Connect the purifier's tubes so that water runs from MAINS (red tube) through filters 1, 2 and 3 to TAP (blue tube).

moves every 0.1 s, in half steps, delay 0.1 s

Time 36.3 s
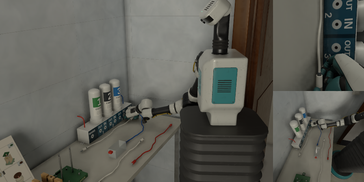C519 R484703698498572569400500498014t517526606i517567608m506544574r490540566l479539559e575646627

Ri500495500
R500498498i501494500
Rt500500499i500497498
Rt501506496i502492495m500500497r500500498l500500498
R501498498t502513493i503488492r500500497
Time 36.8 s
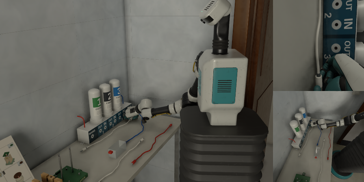C519 R484703698498572569400500498007t517530607i518562608m506544574r490540566l479539559e574646627

Ri502490495m500500497r500500497l501500497
Rt501509497i500494499m500500497r500500497
Rt501506498i499496501m500500497r500500497l501500498
Ri500496500m500500497r500500497l500500498
Rm500500497r500500497l500500498
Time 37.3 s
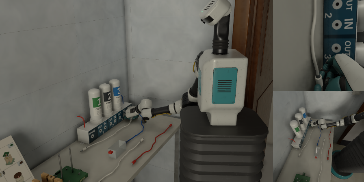C519 R484703698498572569400500498004t517533606i518559606m506544569r490540562l479540556e575646627

Ri501495498m500500497l500500498
Rm500500497r500501497l500501498
Rt502507496i501494498m500500497l500501498
Rt501504498i500497499m500500499r500500499l500500499
Rt499500500i500500501m500500502r500499502l500499501
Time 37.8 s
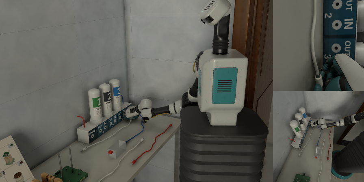C519 R484703698498572569400500498003t517533606i518559607m506544564r490541557l479540552e575646627

Rt500498500i500502500
Rt500495501i500504500
Rt500493501i499507500m500500502r500500502l501500502
Rt501493501i499508500m500500505l500500502
Rt501494500m500500506r500500502
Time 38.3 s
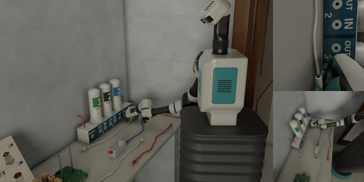C519 R484703698498572569400500498010t516529607i518564607m506544567r490539560l479539554e575646627

Rt501496499i500501500m500500505r500500502l500500502
Rm500500503r500500502
Rt501499500r500500502
Rt501502500m500500501r500501504l500500503
Rt500504499i500496499m500500499r499501502l500500502
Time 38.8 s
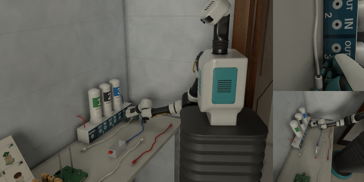C519 R484703698498572569400500498018t517523606i517568607m506543574r491539563l478539557e574646627

Rt500508498i501493497m500500497r500501498l501501498
R500494498i501493498r500500497l501501497
R501486498500496500500t500499501i499503501m500500502r500500502l500500501
R501476498500490500500i499506503m500500502r500500502l500499503
R504468499500484500500m500500502r500500502
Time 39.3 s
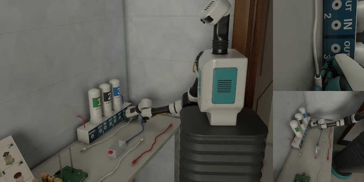C519 R484702698497572569400500496010t517528605i518564606m506543573r490540564l479540558e575646627

R502474500500486500500m500500501r500500501
Rl500500501
R500494498
hold
Rt500502501i500498500
R499500496500504500500t500503499i500496498l500500499
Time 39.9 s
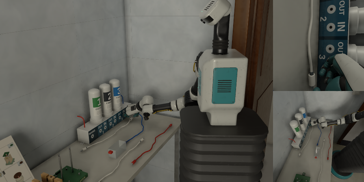C519 R484699698492572569401500489014t517526606i517568608m506543574r490540566l478539560e579644631

R499502494500508500500t500502500i500498500l501500500
R498504492500512500500t500504498i501495498m500500499r500500499l500500499
R498504492502514500500t500500501i500500501m500501500r499500500l501500500
R498506492502512500500
R500510492502510500500t500498501m500500501r500500501l500500501
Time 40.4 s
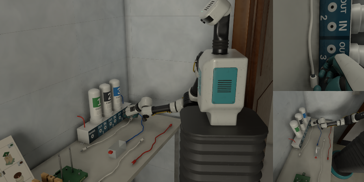C519 R484700697498572569400500497009t517530606i518564607m506544574r490540566l479539559e577645628

R499512494500506500500i500501500
R499512496500504500500
R500508498
hold
hold
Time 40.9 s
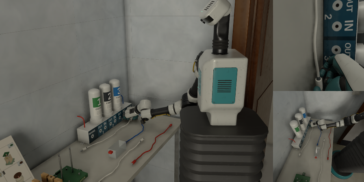C519 R483703696501572570400500501011t517528606i518565608m506543574r490540566l478539560e574647626

Rt500503500i500497500
Rt500505500i500495500
hold
Ri500495500
Rt500499499i500499499
Rt501505497i501493497m500500498r500500498l500500498
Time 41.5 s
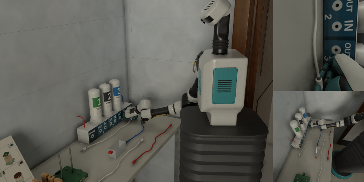C519 R483703696501572569400500500005t517532607i518561608m506543574r490540566l478539560e574647626

Rt501511494i502488493m500500497r500500497l501500497
Rt502513493i503487493m500500497r500500497
Rt502509496i502492496m500500497r500500497l501501497
Rt501507497i501493497m500500497r500500497
R501500498t501509495i500492496m500500497r500500497l500500498
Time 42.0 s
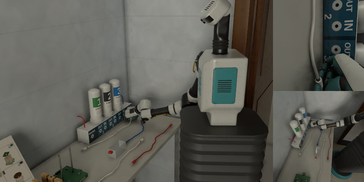C519 R483703696501572569400500501003t518533606i520559607m506543570r490540562l479540556e574647626

Rt501510494i501490495m500500497r500500497l500500498
Rt502512493i502489494m500500497l500500498
Rt502513493i502488493m500500497r500501497l500501498
R501492498t502514493i502486493m500500497l500501498
R501478498504500501500t502515492i502485493m500501498l500501498
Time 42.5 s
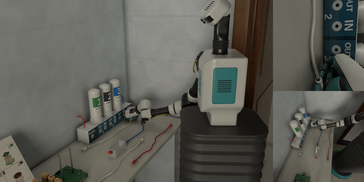C519 R483703696501572569400500501003t518534606i519559607m506543565r490541558l479541553e574647626

R500458500511500502500i502486493m500501498r500501498
R500434498516500500500t501510494i502491495l500501499
R495422487520502499500t500507496i499494497m500501499r499501499l500501499
R487422462526510498500t501506497r499502499
R474438434525518500500t502506497
